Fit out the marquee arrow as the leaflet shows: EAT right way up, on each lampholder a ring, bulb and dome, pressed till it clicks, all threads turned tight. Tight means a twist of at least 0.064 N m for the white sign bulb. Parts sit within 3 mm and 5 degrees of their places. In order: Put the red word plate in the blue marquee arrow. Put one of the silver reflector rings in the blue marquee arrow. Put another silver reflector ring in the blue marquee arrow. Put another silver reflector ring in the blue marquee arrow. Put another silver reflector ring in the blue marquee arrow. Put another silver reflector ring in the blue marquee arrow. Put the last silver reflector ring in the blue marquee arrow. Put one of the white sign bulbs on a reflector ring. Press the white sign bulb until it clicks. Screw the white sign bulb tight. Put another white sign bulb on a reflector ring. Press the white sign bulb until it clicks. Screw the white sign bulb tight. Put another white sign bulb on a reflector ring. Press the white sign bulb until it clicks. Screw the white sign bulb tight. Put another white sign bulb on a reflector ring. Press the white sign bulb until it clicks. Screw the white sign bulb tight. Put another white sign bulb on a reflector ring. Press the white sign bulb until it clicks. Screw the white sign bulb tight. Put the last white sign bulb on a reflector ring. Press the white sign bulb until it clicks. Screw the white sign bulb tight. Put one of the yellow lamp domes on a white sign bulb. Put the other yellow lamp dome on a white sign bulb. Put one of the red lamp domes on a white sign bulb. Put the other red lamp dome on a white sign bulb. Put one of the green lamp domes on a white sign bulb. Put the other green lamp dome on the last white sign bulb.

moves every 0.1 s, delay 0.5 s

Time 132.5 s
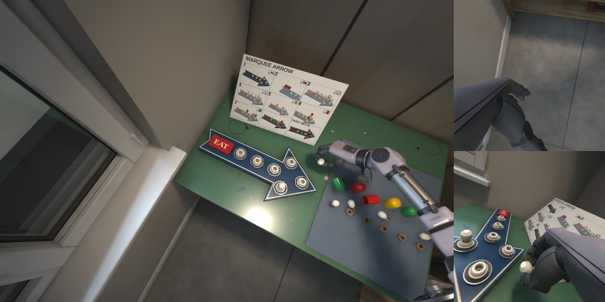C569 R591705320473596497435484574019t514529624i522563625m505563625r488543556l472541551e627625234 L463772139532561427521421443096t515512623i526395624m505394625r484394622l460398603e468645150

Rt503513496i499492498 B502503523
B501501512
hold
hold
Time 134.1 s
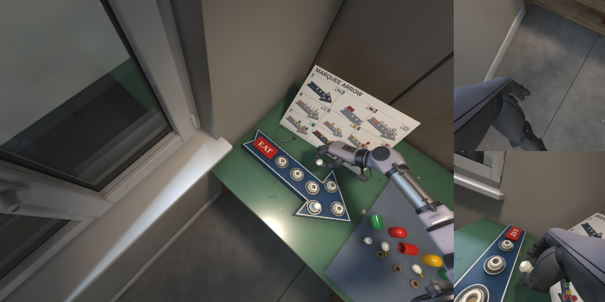C569 R594702317467594491438485577019t515529624i522563626m505563625r488543556l472541551e630622232 L464768139531561427520421443096t515512623i526395624m505394625r484394622l460398603e470641150

R485502495487502513500
R486502494487502514500
R487503495488502513500
R489504496490501511500
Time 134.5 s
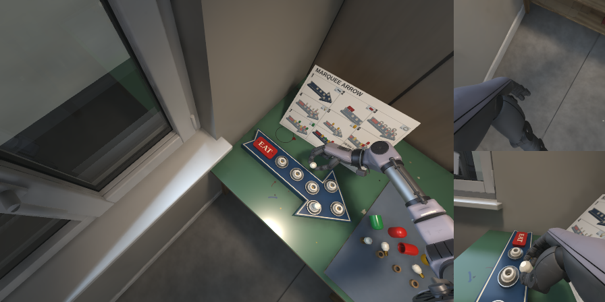C569 R587702314450583475444492582019t515529624i522563626m505563625r488543556l472541551e625626236 L464768139531561427520421443096t515512623i526395624m505394625r484394622l460398603e470641150

R493505497494500507500
R496505498496500504500
R498504499
hold
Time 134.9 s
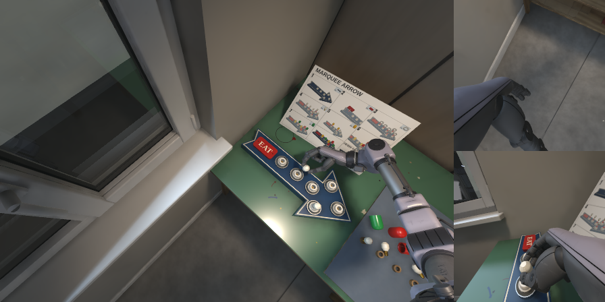C569 R581702311434565462447497585019t515529624i522563626m505563625r488543556l472541551e619631241 L464768139531561427520421443096t515512623i526395624m505394625r484394622l460398603e470641150

R500501500
R501501500
hold
hold
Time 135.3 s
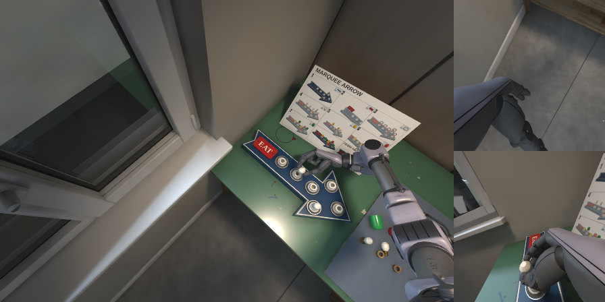C569 R577704310428554457448500586019t515529624i522563626m505563625r488543556l472541551e614633246 L464768139531561427520421443096t515512623i526395624m505394625r484394622l460398603e470641150

R500501500498500497500
R500503500496500495500
R500506500497500495500
R499508500498500497500
R499508500
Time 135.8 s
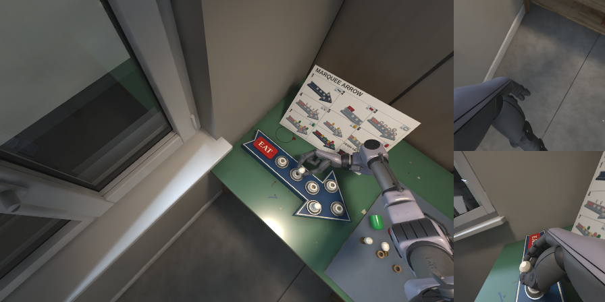C569 R578704310428555457448500586019t515529624i522563626m505563625r488543556l472541551e613634246 L464768139531561427520421443096t515512623i526395624m505394625r484394622l460398603e470641150

R500506500t500510497i500493498m500497498
R501504501t500503499i500498499m500499499
R501503501t500499500i500501500m500501500
R500502500
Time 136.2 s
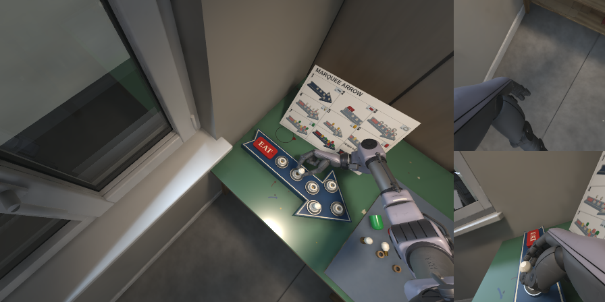C569 R578706310432557454448506585019t515529624i522563626m505563625r488543556l472541551e613634246 L464768139531561427520421443096t515512623i526395624m505394625r484394622l460398603e470641150

Rt501499500i500501500m500501500
Rm500501500
Rt500497500i500503500m500503500
Rt500494500i501508499m500507500r500499503l500499502
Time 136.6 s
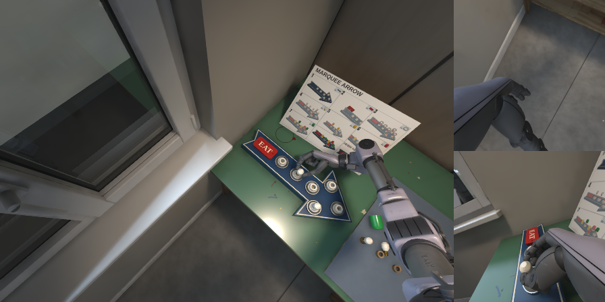C569 R578709310432557454448507585020t514528624i522564626m505564625r488543556l472541551e610635248 L464768139531561427520421443096t515512623i526395624m505394625r484394622l460398603e470641150

Ri501507499r500498506l501498505
Ri500504500r500497507l501497505
Rr500499506l500498506
R500500500502500497500i500499500r500500504
R499500499505500494500r500500503
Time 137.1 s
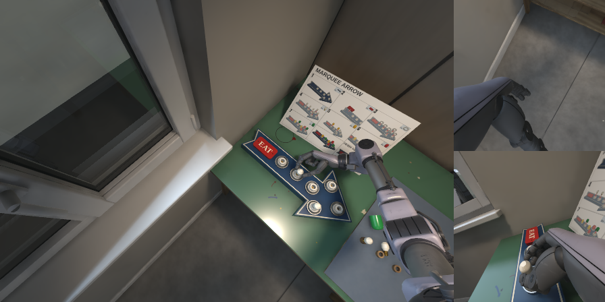C569 R578709310432557454448507585025t515526624i522567626m505567625r488543556l472541551e610635248 L464768139531561427520421443096t515512623i526395624m505394625r484394622l460398603e470641150

R499499498507500490500l500500501
R498498498509500487500
R497497499510500485500
R497498498510500485500
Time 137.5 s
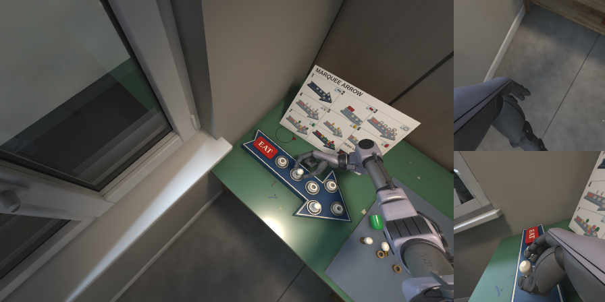C569 R578709310432557454448507585035t515522624i523573626m505572625r489540564l473537557e610635248 L464768139531561427520421443096t515512623i526395624m505394625r484394622l460398603e470641150

R497499498511500485500
R497499498511499485500
R496499497510499486500
R496499498510499486500
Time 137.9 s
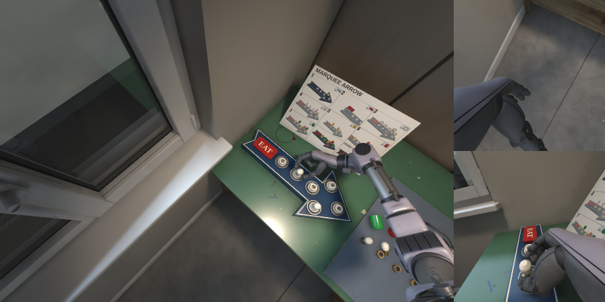C569 R577709310443572462449506586035t515522624i523572625m505572625r489540566l473537559e615635239 L464768139531561427520421443096t515512623i526395624m505394625r484394622l460398603e470641150

R496499498511499485500
R496499498510499485500
R497500497510500485500
R497500497510500485500
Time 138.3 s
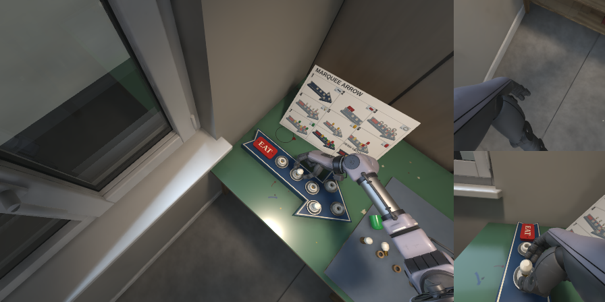C569 R577709310461588474450503586035t515522624i523572625m505572625r489540566l473537559e617635229 L464768139531561427520421443096t515512623i526395624m505394625r484394622l460398603e470641150

R497500498509499487500
R498501499507498490500
R499501500504484494500
R500501500501466498500
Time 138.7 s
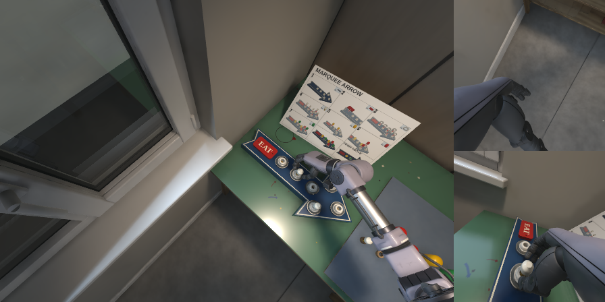C569 R576709309482598488449501586035t515522624i523572625m505572625r489540566l473537559e614638220 L464768139531561427520421443096t515512623i526395624m505394625r484394622l460398603e470641150

R502499501500456500500
R502499501500453500500
R500499500500453501500
R500499500499452501500t500501500
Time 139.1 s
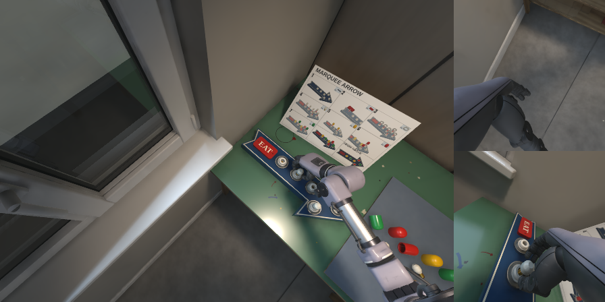C569 R576709309499600500446500584035t515522624i523572625m505572625r489540566l473537559e606642212 L464768139531561427520421443096t515512623i526395624m505394625r484394622l460398603e470641150

R501499501499453501500t500504500i500496500m500496500
R500499501499453501500t500508500i499493500m500493500
R499499500499453500500t500510500i499490500m500490500
R499499500499455500500t500502500i500499500m500499500
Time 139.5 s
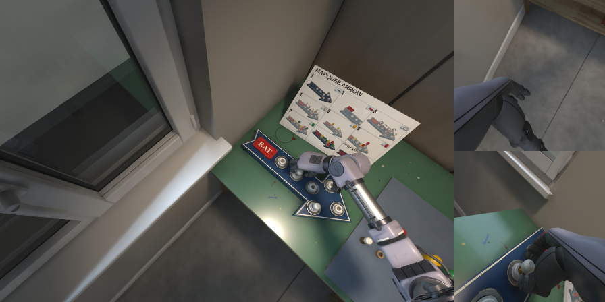C569 R576709309501600501406501535035t515522624i523572625m505572625r489540566l473537559e612639224 L464768139531561427520421443096t515512623i526395624m505394625r484394622l460398603e469641150

R500499501498485500500t501507498i500497499m500497499r500500498l500500499
R500499500498524500500t501513496i500495498m500495498r500500497l500500497
R501500498499545499500t501517495i499493498m500493497
R500500498500550500500t502515496i499492498m500494498r500500497
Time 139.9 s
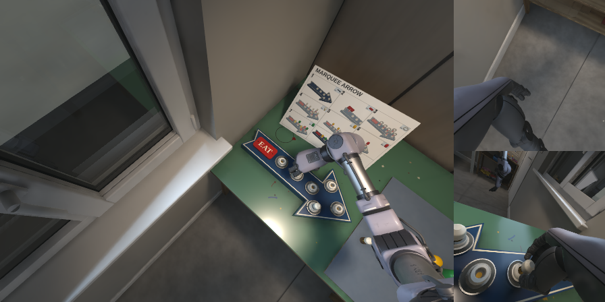C569 R577709309500600501406500467025t515527624i522567625m505567625r489540566l473537559e605641240 L464768139531561427520421443096t515512623i526395624m505394625r484394622l460398603e470641150

R499500498500551501500i499491498m500493498r500500497l500500498
R499500499501551501500l500500498
R499500499501552501500t503514496r500500497l500500498
R499500499501550501500l500501498
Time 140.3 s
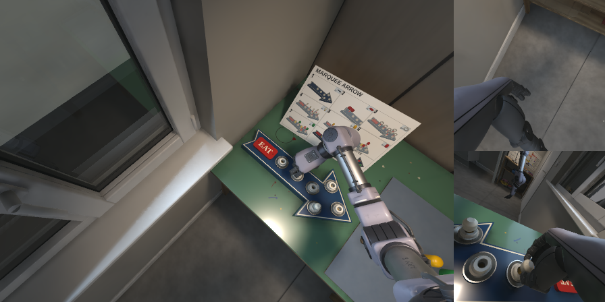C569 R577709309500600500406500465018t514531624i522565625m505564625r489540564l473537557e600642245 L464768139531561427520421443096t515512623i526395624m505394625r484394622l460398603e470641150

R499500499501550500500r500501497l500501498
R499500500501552500500
R499500500501551500500
R499500500501551500500t503515495r500501499l500501499
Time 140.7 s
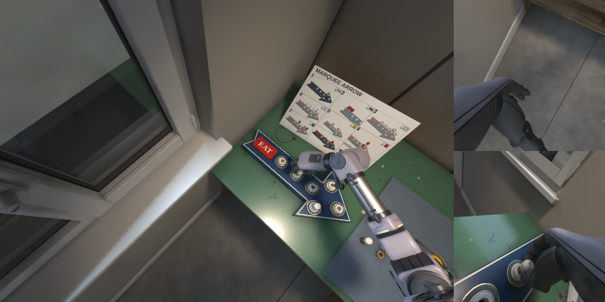C569 R576709309501600499408501540017t514531624i522564625m505563625r489540560l473537555e611639228 L464768139531561427520421443096t515512623i526395624m505394625r484394622l460398603e470641150

R499500501500551499500
R499500501500551499500
R499500501501551499500r500502499l500501499
R499500501500551499500
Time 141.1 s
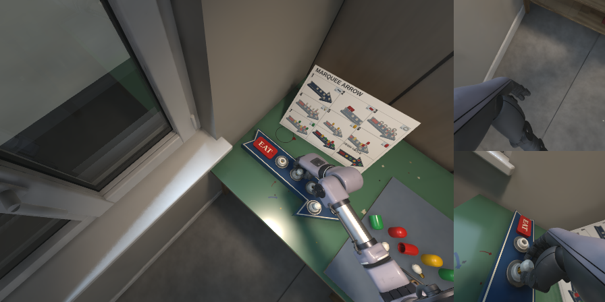C569 R576709309500600499459500591017t515531624i522564625m505563625r488541557l473538553e604643211 L464768139531561427520421443096t515512623i526395624m505394625r484394622l460398603e470641150

R500500502500552499500
R500500502500552499500
R500500502499552499500
R501500502499551499500
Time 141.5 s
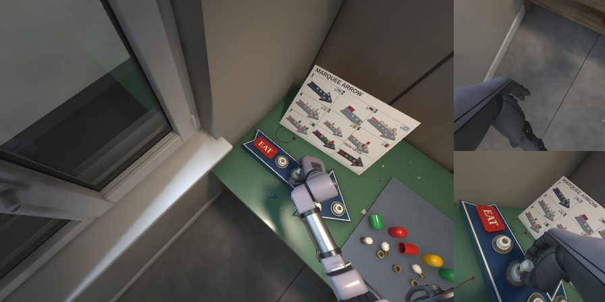C569 R576709309499600500533501595017t515531624i522564625m505563625r488542556l472539552e583649206 L464768139531561427520421443096t515512623i526395624m505394625r484394622l460398603e470641150

R501500501499550499500
R501500501499552500500t503513496i500494498m500496498
R501500501499552500500t501506499i500497499m500498499
R501500501499550499500t500499500i500501500m500501500
